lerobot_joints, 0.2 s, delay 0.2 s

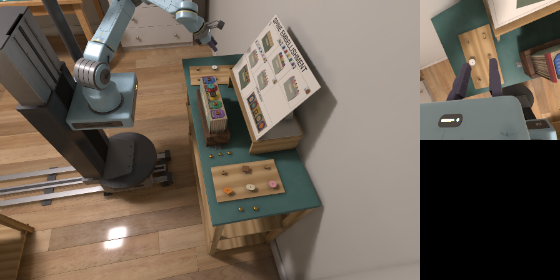R joints -68 65 -101 114 -68 -75 -29, 592 94 1018, 61 -5 -79, -9 -100 -1, 35. Torso joints 462. Base. Camera 459 -832 1670, 8 55 -83, 99 -9 4
{"j1.pos": -67.7, "j2.pos": 64.8, "j3.pos": -101.5, "j4.pos": 113.5, "j5.pos": -68.2, "j6.pos": -74.7, "j7.pos": -29.2, "grip.pos": 49, "t1.pos": 461.7, "forward.pos": 0.0, "left.pos": 0.0, "turn_left.pos": 0.0}

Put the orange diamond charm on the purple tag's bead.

{"j1.pos": -53.0, "j2.pos": 56.9, "j3.pos": -97.6, "j4.pos": 113.0, "j5.pos": -61.4, "j6.pos": -84.6, "j7.pos": -51.2, "grip.pos": 49, "t1.pos": 460.8, "forward.pos": 0.1, "left.pos": 0.0, "turn_left.pos": 0.0}
